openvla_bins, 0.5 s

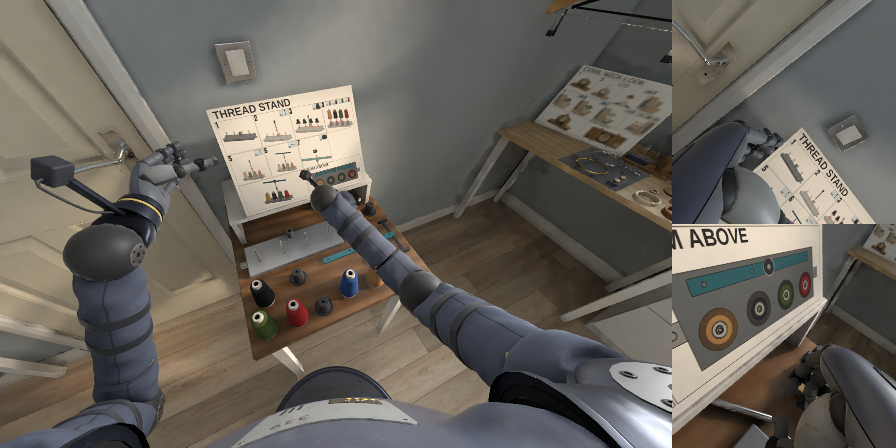R 1 -43 782, -20 44 88, 74 -52 42, 11, tips 17 28 107, 18 65 107, 6 43 75, -10 40 66, -22 39 60. L -275 -133 431, 55 -63 55, 83 35 -43, 96, tips 15 12 123, 21 -106 124, 4 -106 125, -13 -107 122, -28 -104 102. Base. Camera 641, 0 -63 -77

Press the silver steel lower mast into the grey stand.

128 131 132 128 128 128 31 128 128 128 128 128 128 128 128 128 128 128 128 128 128 128 128 131 133 128 128 128 255 128 128 128 128 128 128 128 128 128 128 128 128 128 128 128 128 128 128
